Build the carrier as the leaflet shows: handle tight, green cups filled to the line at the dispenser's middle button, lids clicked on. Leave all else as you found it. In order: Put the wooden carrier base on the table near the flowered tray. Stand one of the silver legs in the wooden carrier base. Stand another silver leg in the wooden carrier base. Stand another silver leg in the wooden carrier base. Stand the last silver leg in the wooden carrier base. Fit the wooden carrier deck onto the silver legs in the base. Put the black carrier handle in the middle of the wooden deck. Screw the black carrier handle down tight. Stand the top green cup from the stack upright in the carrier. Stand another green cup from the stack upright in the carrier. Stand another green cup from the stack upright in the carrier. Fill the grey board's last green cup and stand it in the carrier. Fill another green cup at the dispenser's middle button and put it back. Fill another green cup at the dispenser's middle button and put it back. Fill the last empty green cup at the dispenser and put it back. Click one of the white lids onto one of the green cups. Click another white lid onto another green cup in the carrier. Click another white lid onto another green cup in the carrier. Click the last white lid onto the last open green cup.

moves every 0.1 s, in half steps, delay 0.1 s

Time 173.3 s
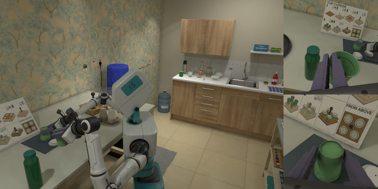C520 R320697583412547503503500600062e424652640 L396632467422544543531467589007e464674418

hold
R500500500500500500497
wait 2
R500496500
R500488500
R500476500
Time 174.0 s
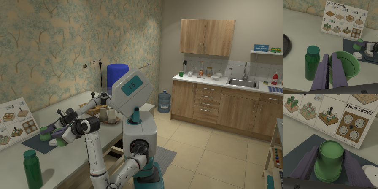C520 R320696583412547503503500600059e424652640 L396632467422544543531467589007e464674418

R500468500
R500458500
R500444500
R500440500500500500497
R500442500e509472494
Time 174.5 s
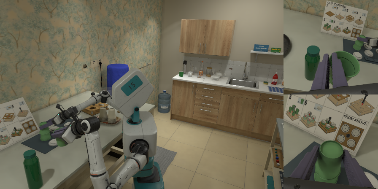C520 R320685583412547503503500600057e425648640 L396632467422544543531467589007e464674418

R500454500
R500466500
R500482500
hold
hold
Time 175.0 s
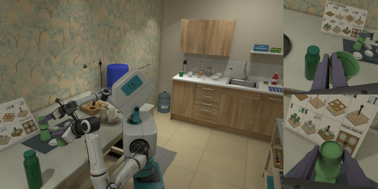C520 R320675583412547503503500600056e427643639 L396632467422544543531467589007e464674418

hold
R500500500500500500497
R500500500500500500496
R500500500500500500508
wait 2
R515492509500500498508 L491494515500498500500
R535480523498502498500 L477486536500492500500
R554466538499506496500 L465476561500484502500
R568458549499508494500 L458470576500480502500
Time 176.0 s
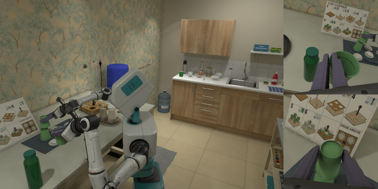C520 R323673585412547503504500600054e429642642 L394631470421545542529467590007e461671420

R576456550499506494500e549476545 L455466581500480502500
R576454550499506494500 L453466581500480500500
R576454550501508492500 L453468581502480500500
R576454550501508492508 L453468581502478502500e462438566
R578454551499508494500 L458470572500480502500e475440558
